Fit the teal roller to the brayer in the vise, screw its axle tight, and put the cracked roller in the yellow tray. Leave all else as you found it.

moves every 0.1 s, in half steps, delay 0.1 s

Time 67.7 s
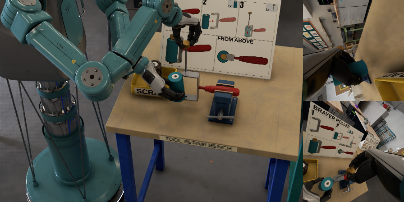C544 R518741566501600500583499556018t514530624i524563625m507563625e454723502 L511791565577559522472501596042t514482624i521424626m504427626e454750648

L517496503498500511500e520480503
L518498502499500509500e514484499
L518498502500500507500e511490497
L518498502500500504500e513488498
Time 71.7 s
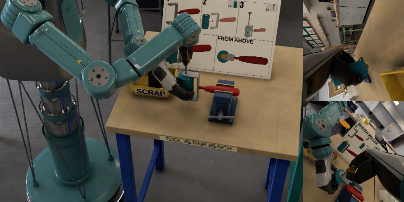C544 R518760566500600500514500599018t515530624i524564625m506562624e457727509 L518791566573565521472500596042t515483624i521425626m504427626e460743648

R500544500500462500500
R500524500498462499500t500516496m500494498
R501512498498462499500
R500510500500464500500
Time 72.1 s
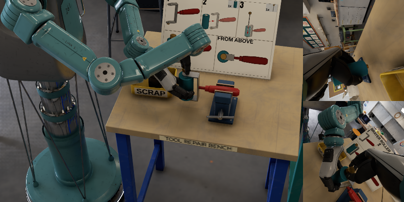C544 R518767566500600500486500599018t514530625i524564625m506563625e461728515 L518791566573565521472500596042t515483624i521425626m504427626e460743648

R501506498500478500500
hold
hold
R500500500 Lt501488498i500508499m501504499
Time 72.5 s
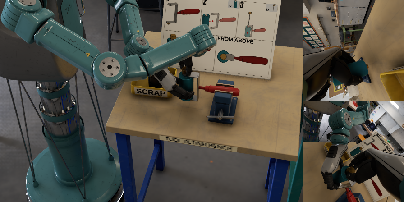C544 R518768566500600501476500597018t514530625i524564625m507563625e462727518 L518791566573565521472500596042t515483624i521425626m504427626e460743648

R500502500498508499500 Lt500496500i500503500m500501500
R500504500498546499500e472514462 Lt500501500i500499500m500499500
R501504498500588500500 Lt500501500i500499500m500499500
R501504498500608500500 Lt500501500i500498500m500498500
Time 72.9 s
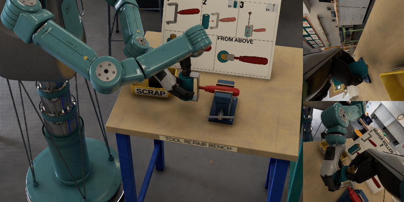C544 R518768566501600499497501600018t514530625i524564625m507563625e460728514 L518791566573565521472500596045t515484624i521423626m504425626e460743648

R501502498502612501500 L498498499t500502500i500498500m500498500
R500502500503612499500 L486488496t500505500i500495500m500493500
R500502500501610498500 L470476491t500510500i500490500m500488500
R500502500501610498500 L452472487t500508500i500492500
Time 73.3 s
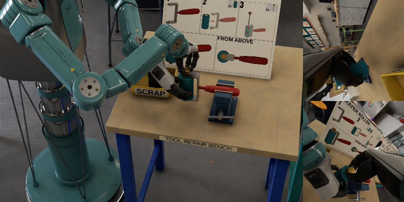C544 R518768566500600499570501572018t514530625i524564625m507563625e449733503 L515789565573565521472500596053t515488624i521419626m504421626e460743648

R502502501501612498500 L438472483
R502502501501614498500 L425476477t501501500
R503502499501610498500t502513496i499494498m500495498 L419478476
R503502499501576498500t501505499i500498500m500498500 L428482480
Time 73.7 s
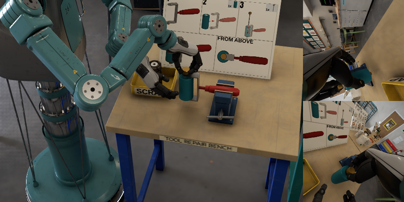C544 R518768566500600500600500490018t513529625i524563625m507562624e450741513 L499783560573565521472500596066t515494624i521413626m504412626e457746646

R503502499501528498500t501500500i500501500m500501500 L447486484
R503500499500466500500t501500500i500502500m500502500 L471494489
R503500499500416500500t501499500i500503500m500502500 L489498495
R500496500498390499500t500499500i500503500m500503500 Le504496500
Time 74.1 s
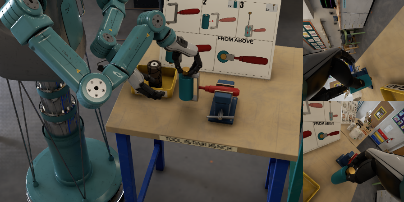C544 R518769566500600500600500506023t514527625i524565625m507564625e449740510 L492781558573565521472500596066t515494624i521413626m504412626e455747644

R501494498500386500500t500495499i500506500m500505500
R500496500500386500500t501494499i500506500m500506500
R501496498503388499500t501496499i500504500
R503498499503390499500
